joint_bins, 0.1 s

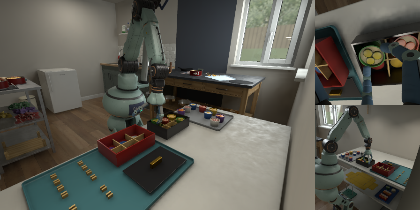R joints 17 25 120 -5 28 -59, 363 -141 856, -5 -7 -100, 68 73 -9, 106, tips 0 -111 126, 31 18 147, -31 17 147. Torso joints 263. Base. Camera 882 -679 1194, -64 69 -33, 73 68 0

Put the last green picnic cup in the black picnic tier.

128 130 128 128 126 129 164 128 128 128 128 128 128 128 128 128 128 128 128 128
